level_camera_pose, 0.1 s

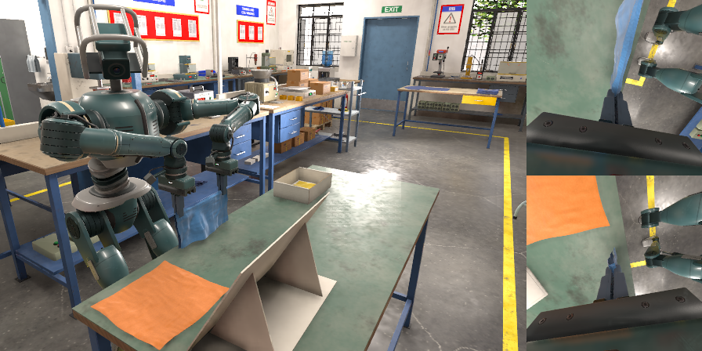R -256 483 1011, 0 100 0, -85 1 53, 2. L -141 482 1190, 0 100 0, -84 0 54, 2. Base. Camera 621, 0 33 94, 100 -1 0
R436621503500600500415501553002 L465620548500600500416500554002 B500500500

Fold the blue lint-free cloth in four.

R428623507500600500415500553003 L457622552500600500416500554003
